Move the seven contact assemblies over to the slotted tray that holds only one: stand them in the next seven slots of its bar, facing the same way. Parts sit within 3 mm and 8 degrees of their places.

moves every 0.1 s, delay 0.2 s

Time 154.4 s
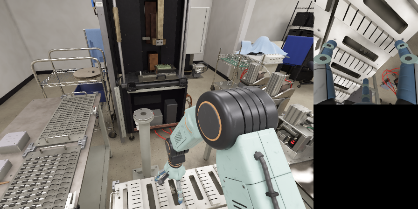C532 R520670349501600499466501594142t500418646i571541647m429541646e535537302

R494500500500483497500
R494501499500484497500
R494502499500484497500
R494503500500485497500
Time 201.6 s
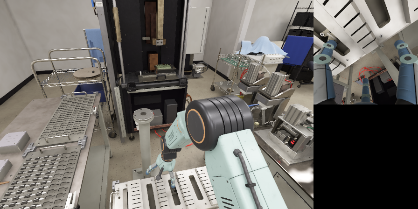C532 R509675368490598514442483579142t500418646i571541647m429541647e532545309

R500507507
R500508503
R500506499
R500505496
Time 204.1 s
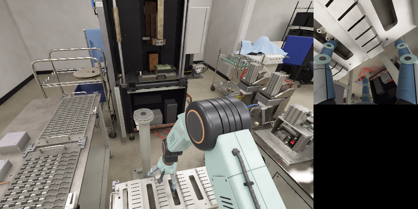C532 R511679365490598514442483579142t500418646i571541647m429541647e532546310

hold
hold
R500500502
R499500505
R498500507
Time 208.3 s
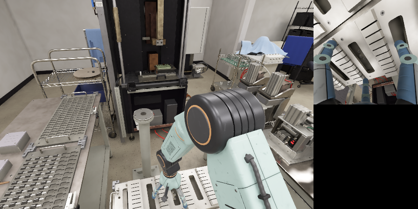C532 R518675341508600500432506573142t500418646i571541647m429541647e530538302

hold
R500500500t500506501i495497500m505497500
Rt500513500i490494500m510494500
Ri490495500
Rt500509499i491495499m509495499
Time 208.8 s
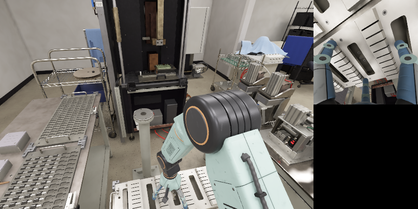C532 R518676341508600500432506573137t500424647i566538647m434538647e530539303

Rt500506500i495497500m509495500
Rt500505500i502501500m509495500
Rt500505500m510495500
Rt500506500m509495500
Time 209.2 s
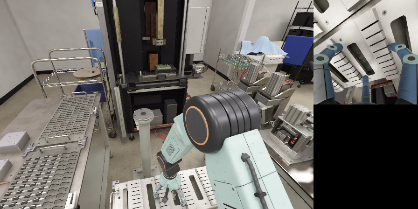C532 R518676341508600500432506573117t500434647i561535646m445531647e530539303

Rt500507500m509495500
Rt500507500m510494500
Rt500506500m508495500
Rt500506500m504498500
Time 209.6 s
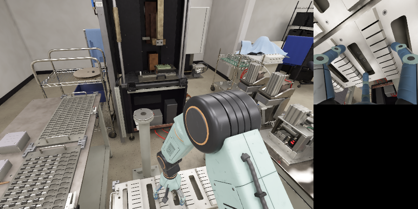C532 R518676341508600500432506573106t500442647i564536647m456526647e530539303

Rt500505500m503498500
Rt500505500
Rt500505500
Rt500505500
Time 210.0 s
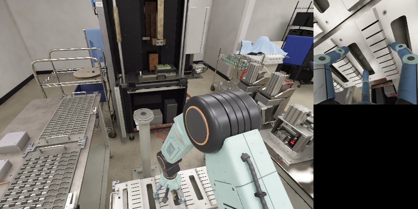C532 R518676341508600500432506573098t500448647i564536647m460523647e530539303

Rt500505500
hold
Rt500501500i496498501m503498499
Rt500501500i496498500m500500499
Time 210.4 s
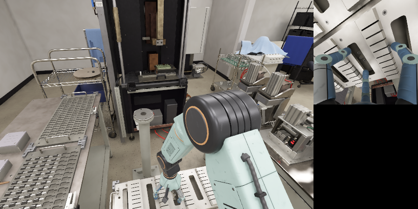C532 R518676341508600500432506573094t500454647i564536647m461522647e530539303

Ri490494500
Ri499500500m502499500
Rt500502500i499499501m504498500
hold
Rt500503500i497498501m503498500
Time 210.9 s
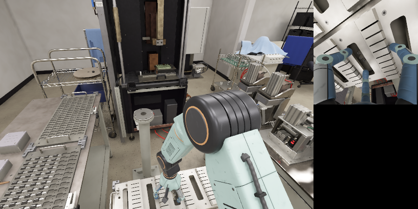C532 R518676341508600500432506573089t500455647i561535647m464521646e530539303

Rm503499500
Ri496498501m502499500
Rt500502500m502499500
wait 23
R501501500
R501502500499500501500
R501502500499500503500
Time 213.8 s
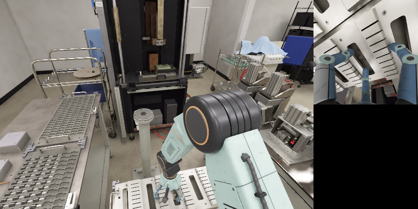C532 R518676341508600500432505573083t500459647i561535647m468519646e530539303

R501502501500500503500
R501502500500500503500
R501502500499500503500
R501502500499500503500
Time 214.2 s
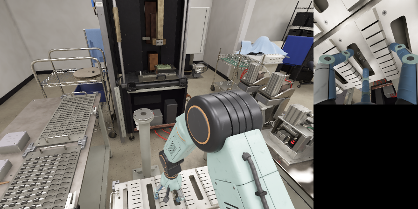C532 R518677341504600499431503573083t500459647i561535647m468519646e531539304

R501503500499500503500
R501502500500500503500
R500501500500500502500
R500501500
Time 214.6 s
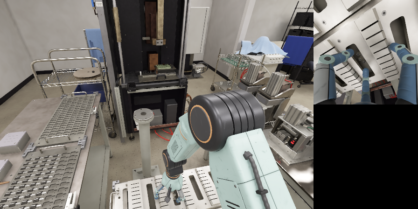C532 R518678341499600498431501573083t500459647i561535647m468519646e533539304

Rt500502499i495497500m502499499
hold
Rm501499500
Rt500501500i493496501m502499500
R501501501500500501500t500503500i491494502m504497500
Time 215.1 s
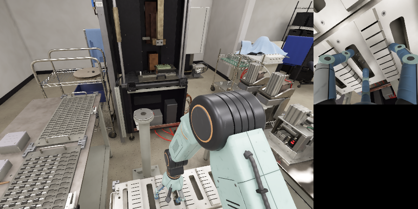C532 R518678341498600498431500573080t500461646i560535646m469518646e533540305

R501502501499500503500t500504500i489494502m506497499
R501502500499500504500t500504499i489494501m505497499
R502503500499500504500
R502503500499500504500t500501500
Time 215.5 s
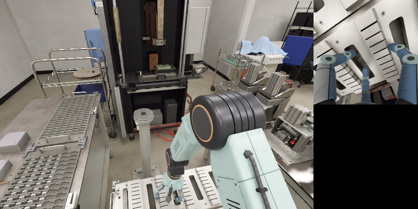C532 R518679341494600496431498573072t500465645i559534647m475515645e534540305

R502502501500500504500
R502502501500500503500
R502502501500500502500
hold
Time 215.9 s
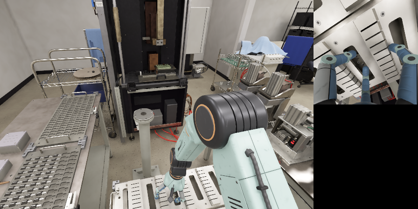C532 R518680341489599496432496573072t500466646i559534646m475514645e536541307

hold
hold
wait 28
R501501501499500501500i490494502
R502502501498499502500i491495502m499500500
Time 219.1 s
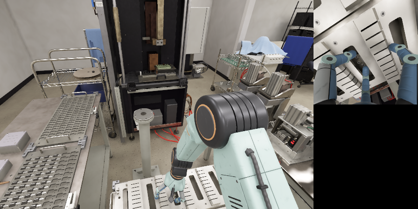C532 R518680341488599496432495573072t500466646i560534646m475514645e536541307

Rt500499500m499501500
Ri491495501
Ri491495501m499501500
Rt500499500
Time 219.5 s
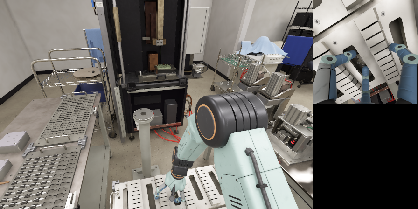C532 R518680341486599494431495572075t500464646i560535646m474515645e537542308

hold
Rm499500500
Ri492495501
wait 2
R501501500500500501500
R501502500500500502500i492495502
R502503501500500502500
R501503501500500502500
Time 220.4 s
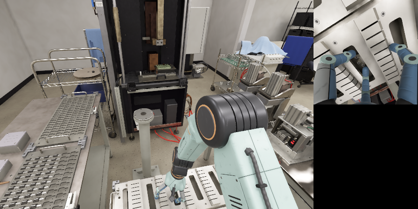C532 R518681341485599494431494572075t500464646i560535646m473515645e537542308

R501502500500500502500
R501501500500500502500
R501501500
hold
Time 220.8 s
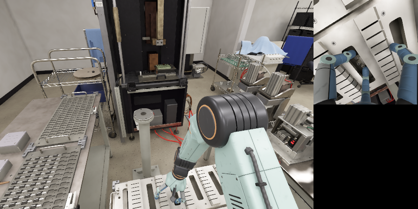C532 R518682341482598493431492572075t500464646i560535646m473515645e538543309

hold
R501501501500500500500
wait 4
R502500500
hold
hold
hold
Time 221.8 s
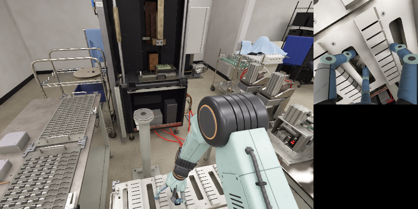C532 R518682341481598493432492573075t500464646i560535646m473515645e539543309

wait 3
Rt500503500i487493502m503498500
R502500501t500506499i483490502m507496498
hold
Rt500506498i481489501m507496498
R501500500
hold
Rt500504499
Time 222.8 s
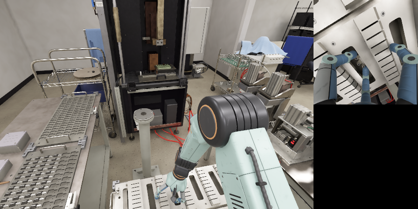C532 R518682341481598493432492573069t500468645i559534646m477514645e539543309

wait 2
R503500501
R504500501
R505499501500500498500
R505498502i482490501
R504499502501500499500
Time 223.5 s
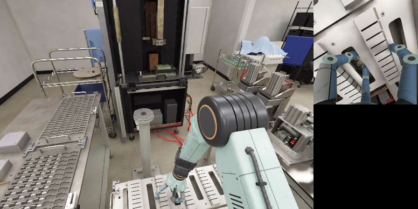C532 R519682341482598493432493573069t500469645i560535646m477514645e538543309

hold
R504499501
Rm504495498
R504499501500500499500
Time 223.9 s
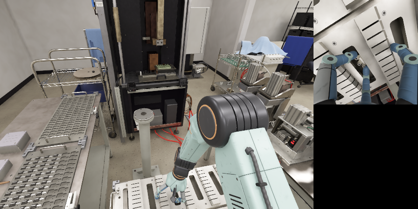C532 R519681341483598494432493573070t500469645i561536645m478514645e538542309

R505498502500500498500
R505497502501500497500
R505496501501500495500
R504496501501500495500
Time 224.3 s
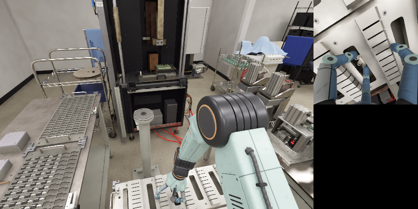C532 R519681341485599494431494573070t500468645i562536645m478514645e538542308

R502496501501500495500
R502495501501500494500
R502495501501500493500
R502494501502500493500
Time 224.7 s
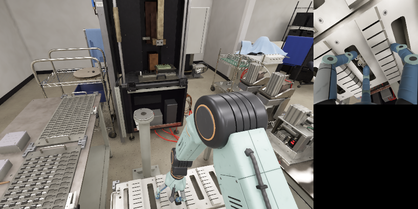C532 R520680341495600496431499572070t500468645i561536645m478514645e535541306

R502493501502500492500i480488502m502499500
R503491501502500492500m501500500
R503491501501500495500
R503494501
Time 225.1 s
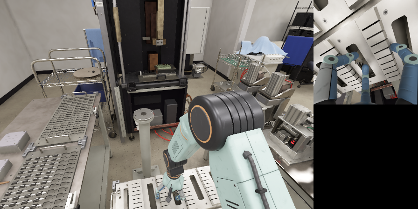C532 R520677341505600498431505572064t500472644i561536645m482510643e532539304

Rt500497501i485491502m497502501
Rt500496502i489494502m495503502
R500500500500500500500t500496501
Rm497502501
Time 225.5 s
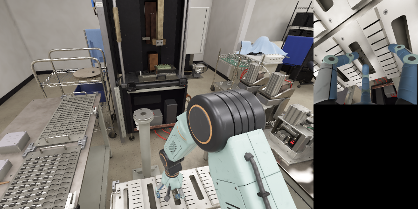C532 R520675342507600499431505573063t500471644i558534646m481511643e532538303

hold
hold
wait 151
R501498501
R501495501t500496501i497498500m495503501
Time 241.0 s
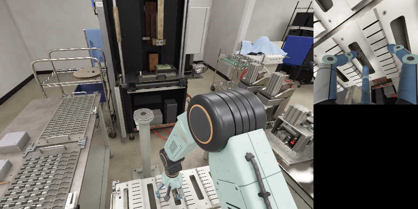C532 R520675341506600499431505573066t500468645i556533647m477513645e532538303

R500492500i498499500
R499491499t500495501i498499500m492505501
R498491500
R498492500
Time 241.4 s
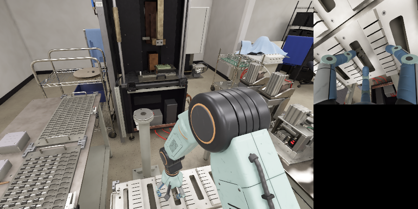C532 R519672341506600499431505573070t500464646i552531647m473516646e532536301

R499495500t500498501i492495500m496502501
Ri491494500m497502501
Rt500499500i491494499
Ri490494500
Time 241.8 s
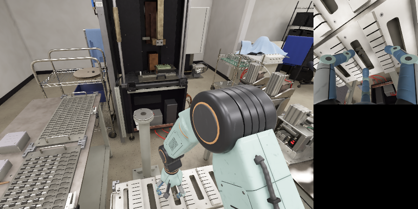C532 R519670341507600499431505573070t500461647i545526647m467519647e532535299

Rt500492500i497499500m492504500
Rt500480500i510506500m482510500
Rt500468500i521512500m473516500
Rt500464499i527515500m471517500
